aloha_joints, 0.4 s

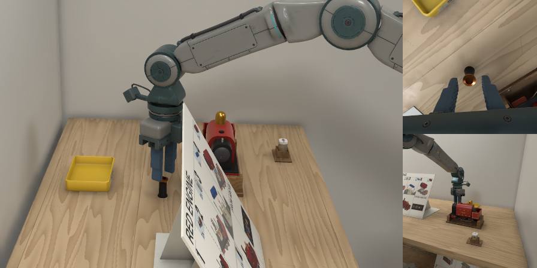R joints 39 61 5 57 -5 62 16, 600 -412 878, 0 0 -100, -77 -63 0, 35. Torso joints 531. Camera 975 747 1499, -33 -85 -40, -94 34 5
[0.687, 1.068, 0.079, 0.989, -0.080, 1.085, 0.272, 0.32, 0.531]

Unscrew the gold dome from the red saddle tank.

[0.657, 0.954, -0.094, 1.044, 0.084, 1.148, 0.941, 0.32, 0.531]
